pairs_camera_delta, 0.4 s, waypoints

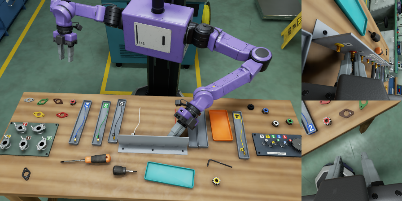R -401 -202 1186, -13 85 50, -94 -27 22, 38. L 90 152 1046, -62 78 -1, -63 -51 -58, 8. Base. Camera 950, 0 -63 -78

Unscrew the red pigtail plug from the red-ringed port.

R: position x=-1 y=+1 z=+0 rotation rx=+0.0 ry=+0.0 rz=+0.1 | L: position x=+1 y=-1 z=-1 rotation rx=+0.7 ry=-3.3 rz=+2.3 grip=+15 | base forward=+0 left=+0 turn_left=+0.0
